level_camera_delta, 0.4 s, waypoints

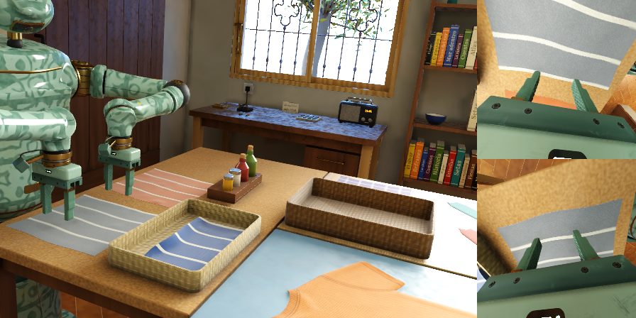R -397 441 1007, 1 100 0, -91 1 42, 60. L -303 443 1205, 0 100 0, -91 -1 42, 60. Base. Camera 505, 2 26 96, 100 -8 0

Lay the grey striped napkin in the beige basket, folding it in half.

R498504499500500500500 L497505498500500500500 B500500500
